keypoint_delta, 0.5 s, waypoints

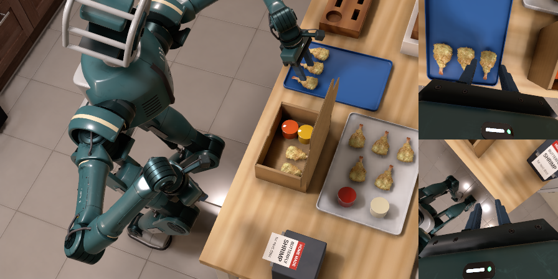R -175 1355 670, 29 93 23, 61 1 -79, 30. L 135 1496 1133, 32 94 -16, -45 0 -89, 49. Base. Camera 1563, -9 85 52, 99 11 0

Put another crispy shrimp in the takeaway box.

R500500500 L517548490501501500500500510
